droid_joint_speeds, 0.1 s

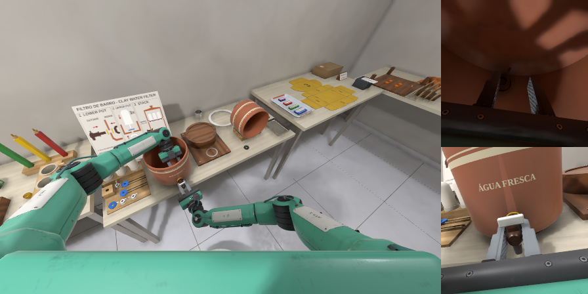R joints 37 2 -103 72 -68 -57 121, 508 204 54, 82 57 0, 57 -82 -3, 21. L joints 57 33 -74 60 97 -92 58, 593 242 70, -47 -33 -82, 58 -81 -1, 41. Torso joints 700. Base. Head 0 48. Camera 133 2 769, 67 0 -75, 0 -100 0

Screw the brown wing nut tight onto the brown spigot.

[0.00, 0.00, 0.00, 0.00, 0.00, 0.00, 0.00, 1.00, 0.01, -0.01, 0.01, -0.02, 0.00, -0.01, 0.00, 0.63, 0.001, 0.000, 0.000, 0.00, 0.00, 0.00]
